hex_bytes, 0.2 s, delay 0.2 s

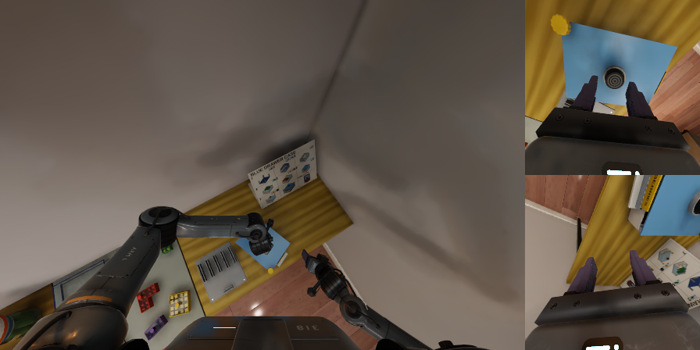R 220 871 -51, -8 93 37, -93 -20 31, 60. L -1 887 8, 3 100 3, 80 0 -60, 52. Base. Head 0 69. Camera 1846, 0 93 36, 100 0 0

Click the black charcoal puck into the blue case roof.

8008008008008008005D37A46227927F19848036B1800800800800800
